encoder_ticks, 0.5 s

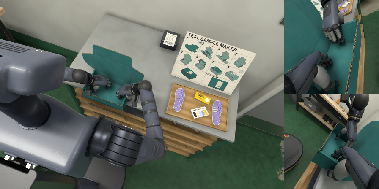R joints 14 25 -30 96 60 -77 -60, 421 -102 847, 0 0 -100, 3 100 0, 29, tips 15 26 124, 21 68 125, 4 71 125, -12 67 121, -28 68 109. L joints 44 37 -85 103 28 -43 34, 437 47 837, 1 0 -100, -68 73 -1, 54, tips 14 -10 124, 21 -80 125, 4 -79 125, -13 -81 122, -27 -82 109. Torso joints 816. Base. Camera -39 -268 1856, 46 7 -88, 32 -94 10
2212,2329,1705,3140,2736,1172,1361,29,15,26,124,21,68,125,4,71,125,-12,67,121,-28,68,109,2543,2470,1076,3220,2364,1562,2430,54,14,-10,124,21,-80,125,4,-79,125,-13,-81,122,-27,-82,109,816,0,0,2048

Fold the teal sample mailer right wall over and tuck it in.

2199,2338,1731,3124,2791,1188,1312,9,17,44,119,20,59,123,4,65,123,-13,64,120,-28,67,109,2532,2466,1070,3199,2356,1578,2427,39,16,-19,124,20,-77,125,4,-79,125,-13,-81,122,-27,-82,109,815,0,0,2048
